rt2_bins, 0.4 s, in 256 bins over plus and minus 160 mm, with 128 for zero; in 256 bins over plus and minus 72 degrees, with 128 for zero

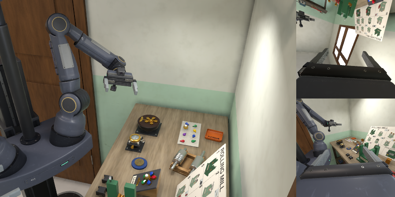R 381 -185 277, -7 100 -7, 100 7 -1, 110. L 263 318 341, 85 -52 -7, 50 84 -22, 110. Camera 1036 -245 876, -63 58 -52, 67 74 2

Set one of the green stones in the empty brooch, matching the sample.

0 127 127 128 128 128 128 0 146 163 107 152 132 128 93
